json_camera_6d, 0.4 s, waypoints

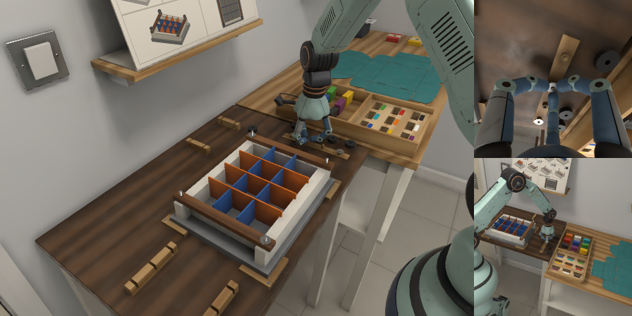R 203 -52 946, 2 78 62, 73 -43 53, 13, tips 0 -15 133, 13 7 133, -13 8 133. Base. Camera 554, -2 -79 -61
{"arm": {"position": [0.203, -0.052, 0.946], "rotation": [-0.682, -0.445, 0.580, 0.731, -0.433, 0.528], "gripper": 0.013, "thumb": [0.000, -0.015, 0.133], "index": [0.013, 0.007, 0.133], "middle": [-0.013, 0.008, 0.133]}, "base": [0.000, 0.000, 0.000]}

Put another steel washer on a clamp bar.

{"arm": {"position": [0.203, -0.055, 0.943], "rotation": [-0.682, -0.444, 0.581, 0.731, -0.433, 0.528], "gripper": 0.000, "thumb": [0.000, -0.013, 0.131], "index": [0.008, 0.004, 0.130], "middle": [-0.009, 0.006, 0.130]}, "base": [0.000, 0.000, 0.000]}
